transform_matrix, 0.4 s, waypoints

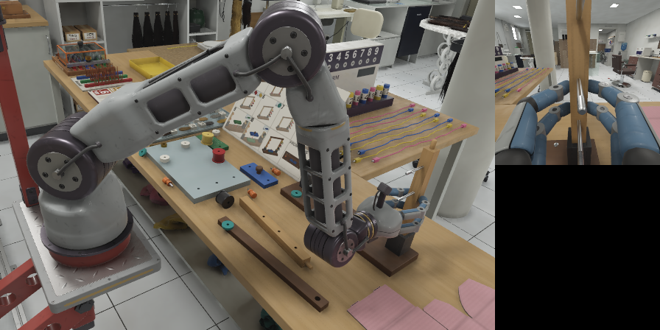R 870 -333 154, 100 -2 0, -2 -100 3, 17, tips 18 -14 146, 18 18 146, -18 18 146, -18 -15 145. Base. Camera 119 -678 648, 54 67 -51, 81 -59 8
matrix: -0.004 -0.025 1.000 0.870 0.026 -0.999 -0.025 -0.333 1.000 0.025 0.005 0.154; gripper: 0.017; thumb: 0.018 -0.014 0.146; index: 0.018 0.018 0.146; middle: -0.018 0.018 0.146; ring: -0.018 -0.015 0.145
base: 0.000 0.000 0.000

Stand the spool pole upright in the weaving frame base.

matrix: 0.003 -0.025 1.000 0.871 0.023 -0.999 -0.025 -0.332 1.000 0.023 -0.003 0.144; gripper: 0.002; thumb: 0.018 0.024 0.121; index: 0.018 -0.033 0.107; middle: -0.018 -0.032 0.108; ring: -0.018 0.033 0.108
base: 0.000 0.001 0.000
